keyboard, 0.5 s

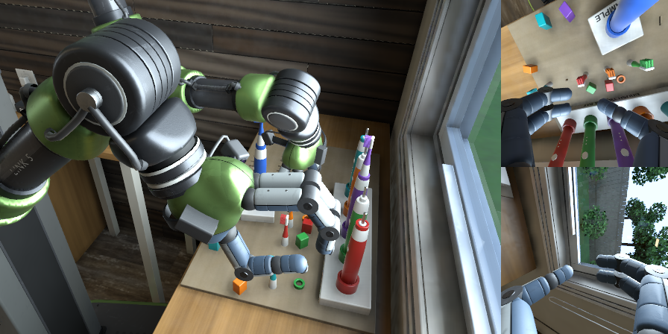R 68 282 242, 88 42 -20, 42 -90 -5, 29, tips 0 -24 129, 12 23 131, -12 23 131. L 90 499 562, -8 99 -10, 62 13 78, 33, tips 0 26 130, 12 -24 131, -12 -24 130. Base. Camera 623, 1 60 80, 100 -1 0

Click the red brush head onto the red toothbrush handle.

L> a4 f17 s1 q1
